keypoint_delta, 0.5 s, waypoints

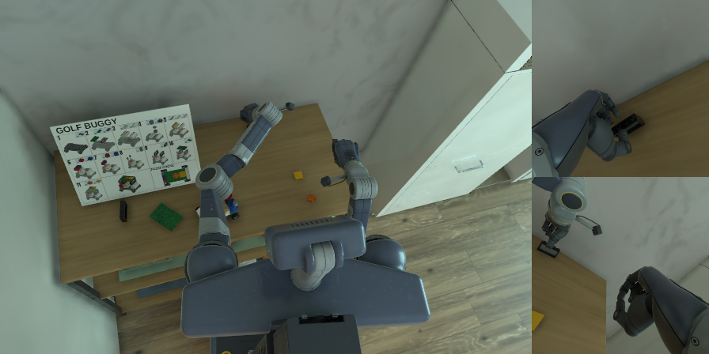R 338 1117 706, -3 87 50, -14 -50 86, 0, tips 17 40 106, 20 51 107, 7 44 67, -10 42 60, -22 40 55. L 61 1229 890, 0 100 0, 45 0 -89, 14, tips 17 -26 106, 17 -67 108, 7 -43 74, -10 -41 66, -21 -39 59. Base. Camera 1268, 8 88 47, 100 -9 0

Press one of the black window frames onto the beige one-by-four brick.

R500500500500500500500500500t501501500i500498499m500500500r500500500l501500500 L499514499495500509503500492t500495500i501509500m500500499r500500499l500500500 B500500500
